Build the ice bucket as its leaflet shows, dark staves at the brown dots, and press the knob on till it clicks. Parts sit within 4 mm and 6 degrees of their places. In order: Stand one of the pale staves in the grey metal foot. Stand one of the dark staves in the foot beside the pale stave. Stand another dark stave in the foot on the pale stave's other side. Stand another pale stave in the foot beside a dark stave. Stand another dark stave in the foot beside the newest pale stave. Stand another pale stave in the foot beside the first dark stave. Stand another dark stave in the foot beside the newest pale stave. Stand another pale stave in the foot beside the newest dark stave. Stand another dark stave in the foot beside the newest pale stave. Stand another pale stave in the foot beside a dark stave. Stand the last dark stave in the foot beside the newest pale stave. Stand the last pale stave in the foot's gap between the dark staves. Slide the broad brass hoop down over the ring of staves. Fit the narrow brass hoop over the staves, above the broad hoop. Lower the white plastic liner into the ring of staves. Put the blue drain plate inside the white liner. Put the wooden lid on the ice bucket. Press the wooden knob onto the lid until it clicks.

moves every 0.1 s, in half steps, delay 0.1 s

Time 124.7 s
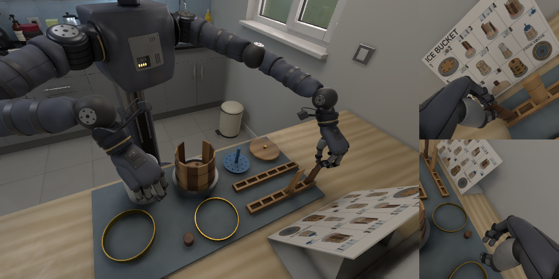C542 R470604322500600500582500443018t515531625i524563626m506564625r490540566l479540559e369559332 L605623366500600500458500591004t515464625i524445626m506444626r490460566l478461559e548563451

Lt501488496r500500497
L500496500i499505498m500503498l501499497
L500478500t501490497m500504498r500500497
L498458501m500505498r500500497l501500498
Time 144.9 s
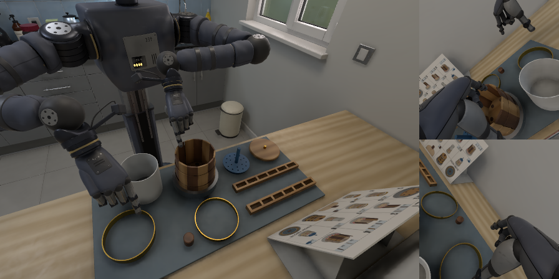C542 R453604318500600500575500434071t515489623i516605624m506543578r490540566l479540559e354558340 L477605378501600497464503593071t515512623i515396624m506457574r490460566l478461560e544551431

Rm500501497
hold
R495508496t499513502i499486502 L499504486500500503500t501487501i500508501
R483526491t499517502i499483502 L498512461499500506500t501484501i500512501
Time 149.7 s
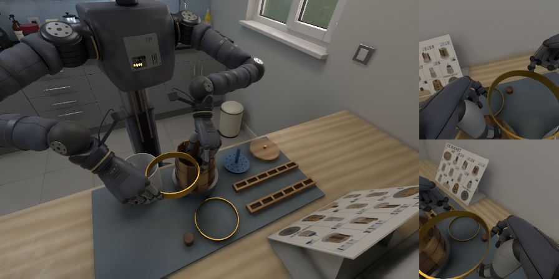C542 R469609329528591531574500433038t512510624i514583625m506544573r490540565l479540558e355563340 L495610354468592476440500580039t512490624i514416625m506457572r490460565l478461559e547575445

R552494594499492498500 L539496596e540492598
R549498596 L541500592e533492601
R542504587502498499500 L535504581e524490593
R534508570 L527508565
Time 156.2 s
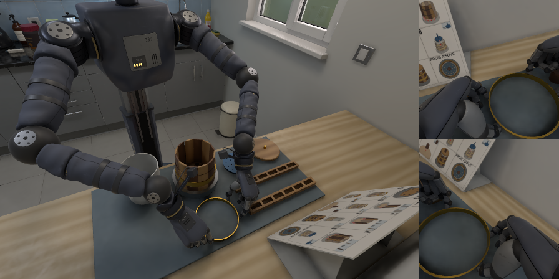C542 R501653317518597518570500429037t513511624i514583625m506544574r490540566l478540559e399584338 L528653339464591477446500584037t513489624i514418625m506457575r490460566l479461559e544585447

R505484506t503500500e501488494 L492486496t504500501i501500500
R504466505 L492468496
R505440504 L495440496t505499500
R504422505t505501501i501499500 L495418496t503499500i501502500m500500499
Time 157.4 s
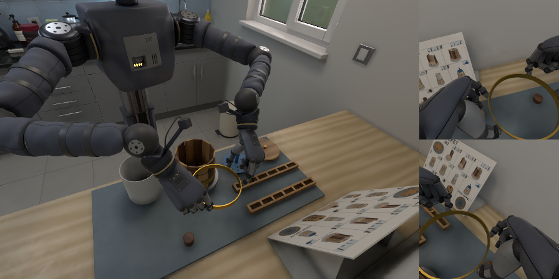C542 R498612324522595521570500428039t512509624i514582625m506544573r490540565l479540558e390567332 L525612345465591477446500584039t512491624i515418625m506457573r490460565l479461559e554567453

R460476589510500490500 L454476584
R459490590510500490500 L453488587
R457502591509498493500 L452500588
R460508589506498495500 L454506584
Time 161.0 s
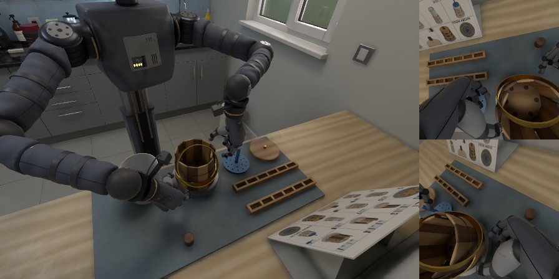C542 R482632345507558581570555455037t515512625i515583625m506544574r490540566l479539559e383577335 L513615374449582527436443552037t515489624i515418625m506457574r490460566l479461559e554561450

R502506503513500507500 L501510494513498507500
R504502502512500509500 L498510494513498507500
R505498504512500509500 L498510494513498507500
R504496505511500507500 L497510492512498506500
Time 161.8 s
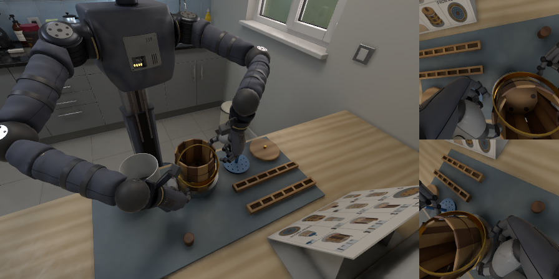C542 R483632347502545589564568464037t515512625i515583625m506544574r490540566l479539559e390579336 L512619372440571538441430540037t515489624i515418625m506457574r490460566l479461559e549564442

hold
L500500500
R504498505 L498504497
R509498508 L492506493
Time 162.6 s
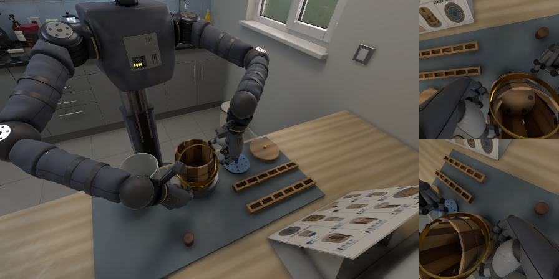C542 R485631349502545589564568464037t513511624i514583625m506544574r490540566l479539559e391579336 L511620370441571538441430540037t512490624i515418625m506457574r490460566l479461559e548565440

R504490505t503500500i501499500 L494494499t504498500
R504482505t504501500 L494484499i501499500
R504474505t505501500 L494476499t505498501
R504470505t506501500 L494474499t506499501
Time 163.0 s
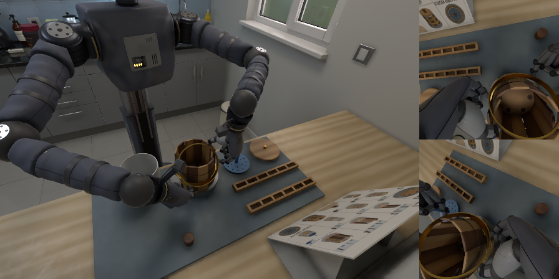C542 R485629349502545589564568464038t512511624i514583625m506544574r490540566l479539559e391578335 L510618370441571538441430539037t512489624i514417625m506457574r490460566l479461559e548564440

R504468505i502498501e495480494 L496474498499500498500t506499501i501501501
R504468505499500498500t506501501 L496472498497500500500
R502466503492500496500t507501501 L496472501490502497500t507499500
R502462506485502494500i502496500 L492474503484502495500t508498500
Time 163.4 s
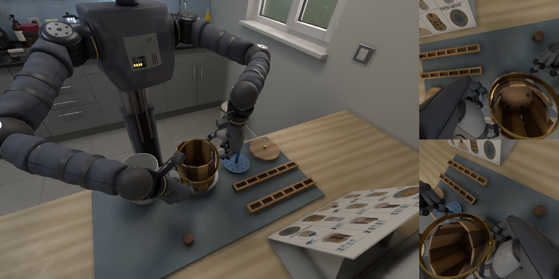C542 R485623348502547588564567463038t513510624i514584626m506544574r490540566l479539559e390575334 L510612370441572537440431541037t512489625i514416626m506457574r490460566l479461559e549561440

R502460506478502492500t507502500 L492476506477502493500e519482528
R502462509474502490500i502496500 L493478508473502491500t509498500i502502500e522488538
R502466509471504489500t507502500 L493484508470502490500e521494540
R502470509471504489500t507503500 L492488506470504490500e519500541
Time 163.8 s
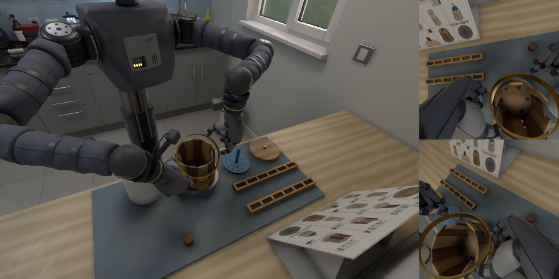C542 R485616348507561579567556451038t514510624i515583626m506544574r490540566l479539559e385570333 L510608371447581525437443553037t513489624i515417626m506457574r490460566l479461559e553559446

R502472509470504488500t508503500 L492492506469504489500t509498500
R500474513470504488500i502496500 L492494506469504489500i501502499
R499476516471504489500 L492496509470504490500t509497500
R499480518471504489500 L490496510470504490500
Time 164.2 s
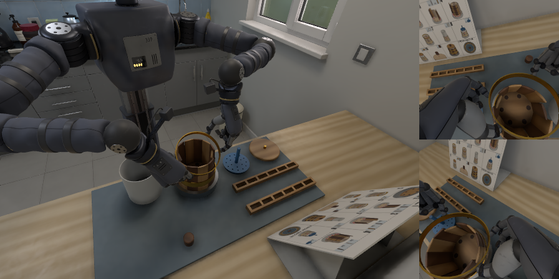C542 R485612348514576563569538439038t514510624i515583626m506544574r490540566l479539559e380565332 L510607372454589507435461566038t514490624i515417625m506457574r490460566l479461559e556559455

R498484520470504488500t508504500 L490500510470504490500
R497486522472504486500 L491502512470504490500i500502500
R495490526473506488500i501495499 L490506513470504490500t509496501
R493496531473506488500t508504500 L488510517469506489500
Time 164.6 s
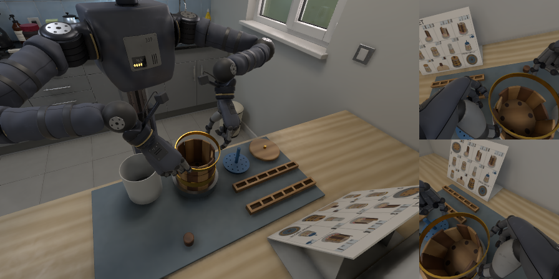C542 R484609351523586545569518430038t514510624i516583625m506544574r490540566l479539559e375564333 L510607375461592489436482574038t514490624i515417625m506457574r490460566l479461559e559562464

R493502533476504488500i501495500 L486514521473506491500t510495501i501502501
R491510537483504491500t509505500 L486518524479504493500
R495512532489504493500 L488516520488502497500t510495500
R499510521 L489510511
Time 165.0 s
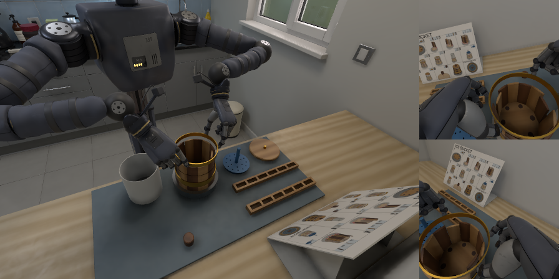C542 R481610356530591530567502426038t515510624i516583625m506544574r490540566l479539559e373566334 L508611379467591475438499579037t514489625i515417626m506457575r490460566l479461559e559567474

R503504513499500498500i500495500 L491504502497500500500i500503500
Rt509506501e508494497
R503500508 Lt510496499
Ri501495500
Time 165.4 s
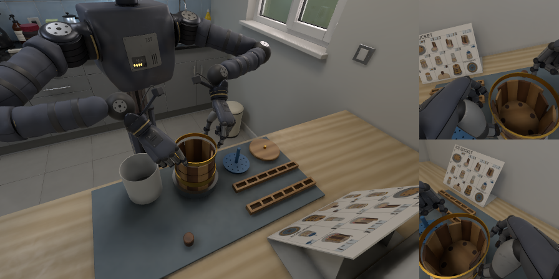C542 R481611357531591528567500426038t514510624i515583625m506544574r490540566l479539559e373567334 L508612380467591474438500579037t514489625i515417626m506457575r490460566l479461559e559568476

hold
R503500508502500499500t509506500
R503504508503500498500 L492498499502500499500
R503510508 L492506499t511495500i501504500e500498490
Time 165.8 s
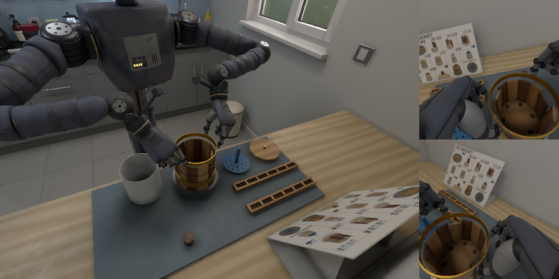C542 R481612357531591528567500426037t515511625i515582625m506544574r490540566l479539559e373566334 L508612380467591475438500579037t514489624i515417626m506457575r490460566l479461559e559568476

R503516508t509506499 L493514498e498500491
R503522508 L493520498
R503526508 L493522498
R505530506t510505499 L493528498
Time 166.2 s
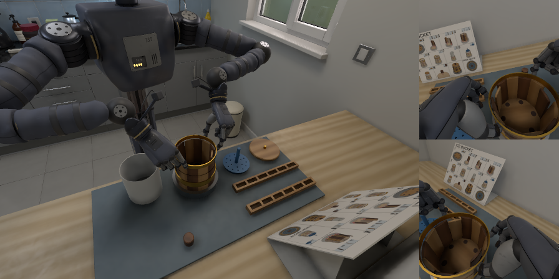C542 R481616358531590529567500426037t515511624i515583625m506544574r490540566l479539559e372568334 L508615381468592475439500579037t515489624i515417626m506457575r490460566l479461559e559568475

R505538506t510505500 L493536498
R503536508 L493536498
R503530508 L492530496
R505518506 L493518498i502504500
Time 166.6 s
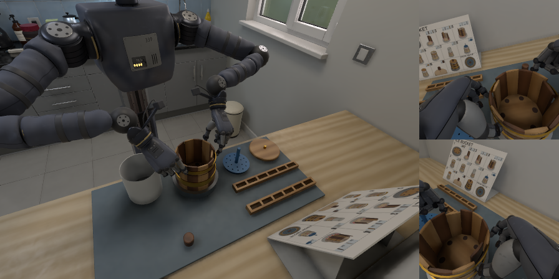C542 R481623357531590529567500426037t515511624i515583625m506544574r490540566l479539559e372572336 L508623381468592476439500579037t516489624i515418626m506457575r490460566l479461559e558572476

Lt510495501
hold
L492498496t509495500i501503499
Rt510506500 Lt509495500
R501500504 L496498498
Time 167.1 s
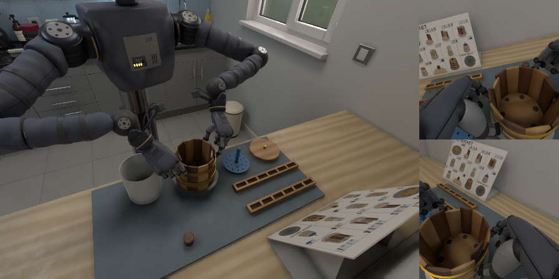C542 R481624357532590529567500426037t515511624i515582625m506544574r490540566l479539559e372573336 L508624381468592475439500579036t516489625i516418625m506457575r490460566l479461559e558574476

R496500501 L502498503i500503500
R492500496 L506498508t508495500i500504500
R488498491 L510496510
R488490491502500499500t504503500i501499500 L512488509t503498499i499499500
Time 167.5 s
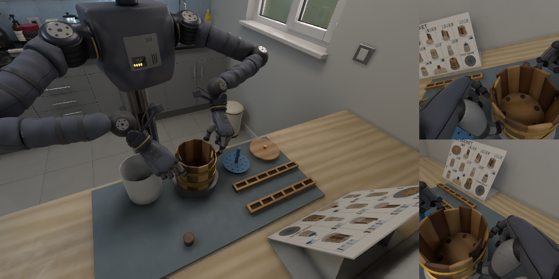C542 R480625357532590529567500426033t520514624i515579625m506544574r490540566l479539559e371573336 L509624382468591475439500579033t520486625i516420625m506457575r490460566l479461559e558574478

R491476492503500500500t502501500i500503500 L509474505500498500500t501500500i499497501
R491464495504496502500t495497500i499504500 L507462499t494504500i499496501
R490454497504494502500t492496500 L505454494500496497500t493504500e508474491
R495456506505492504500t492496500 L499458483t493503500e506478478
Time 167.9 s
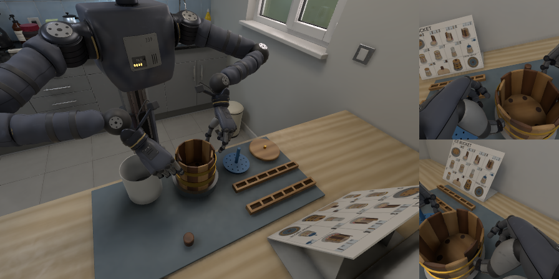C542 R478621355532590531568501427031t524516624i516580625m506544574r490540566l479539559e367569336 L511621383468591475438500579032t523485625i515419625m506457575r490460566l479461559e559571480

R498464517508490504500t495497500i500501500 L496468472500496497500e500488464
R504474528509488505500 L495482461500494497500t498501500e496496452
R509484534511486507500 L492494451499494496500e492504443
R511498540511486507500 L492504443499496496500e487510441
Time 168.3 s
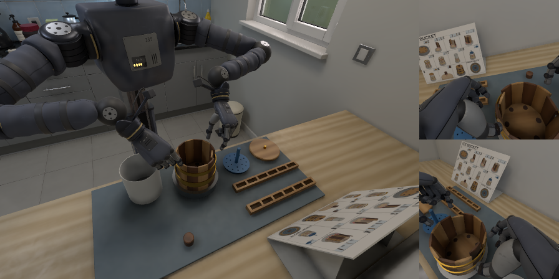C542 R477612359526589538573507432036t515512624i515582625m506544574r490540566l479539559e368564335 L510612377471592474435501576036t515488625i515418626m506457575r490460566l479461559e559568472

R511508544511486507500 L492512443500496497500e484514444
R507514538509488505500 L496514452499496498500e486510455
R500516526506490505500 L500514464499496498500
R495518514 L502514480
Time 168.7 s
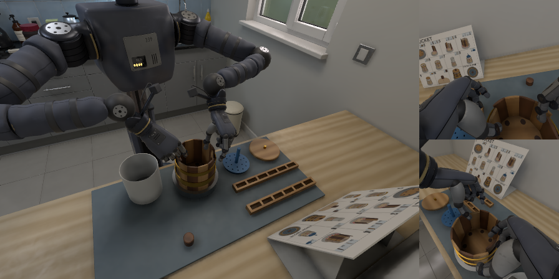C542 R479613368518587547579516441037t515511624i515582625m506544574r490540566l479539559e373565334 L509614365474593473433503574036t515488625i515417626m506457575r490460566l479461559e556570461

R495518504 L502516493
R493516498 L507514499
R492510496 L510510500
R492504496 L512506499
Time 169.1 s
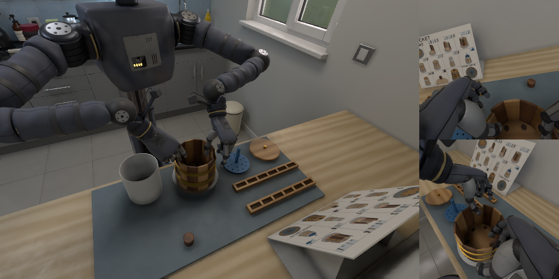C542 R477617369515586548580517443037t515511624i515582625m506544574r490540566l479539559e373566334 L510618362474593472433503574036t515488625i515417626m506457575r490460566l479461559e555572459

R491500495 L512502499
R489500496 L510498500
R490500497 L508498501
R492500496 L507500499
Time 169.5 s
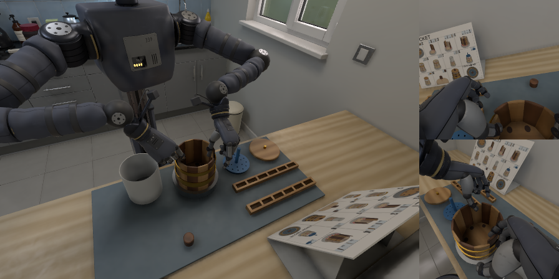C542 R475617368516586548580517443037t515511624i515583625m506544574r490540566l479539559e371566334 L512618362474593472433503574037t516489625i515417626m506457575r490460566l479461559e555572460

R492500496i499498500 L509500498
hold
Ri498496500 L506498501t496496500
Lt495495499
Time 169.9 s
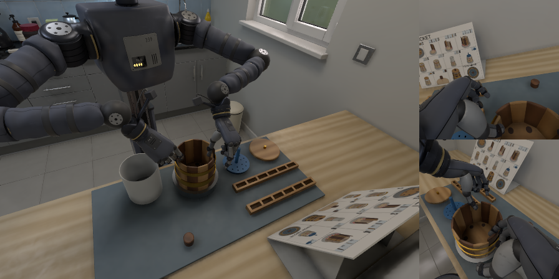C542 R474617368516586548581517443039t515511624i516585625m506544574r490540566l479539559e369566335 L513618362474592472432503574040t518492625i515417626m506457575r490460566l479461559e555572460

Ri498495500 Lt494494499
Ri498494500 Lt494493499
R502500499 L498498501
R507500502i498493500e512494496 L493498501t493493499
R512500506 L488500501t494493499
R515498506 L485500504
